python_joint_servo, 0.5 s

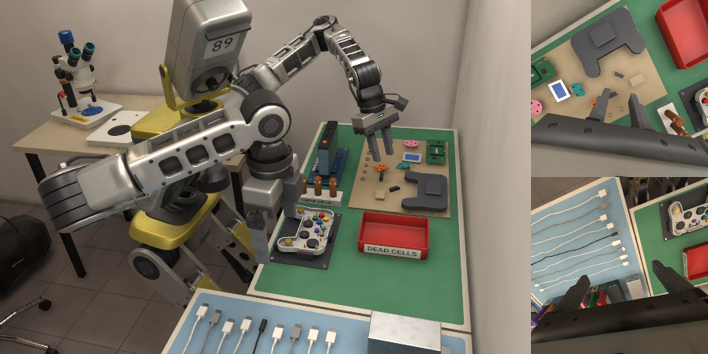R joints 158 60 -131 105 -56 103 -143, 354 -317 247, 0 0 -100, 0 100 0, 110. L joints 126 56 -118 119 -82 71 24, 428 206 106, 26 -10 -96, -57 -82 -7, 34. Torso joints 279. Base. Camera 607 -848 738, -37 75 -54, 92 39 -9
right.servo_j([2.760, 1.045, -2.284, 1.830, -0.978, 1.804, -2.492])
right.gripper.move(0.110)
left.servo_j([2.203, 0.972, -2.058, 2.078, -1.423, 1.231, 0.424])
left.gripper.move(0.034)
torso.move(0.279)
base.move(0.000, 0.000, 0.000)

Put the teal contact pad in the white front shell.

right.servo_j([2.761, 1.045, -2.284, 1.830, -0.978, 1.805, -2.492])
left.servo_j([2.141, 1.123, -2.172, 2.007, -1.728, 1.160, 0.700])
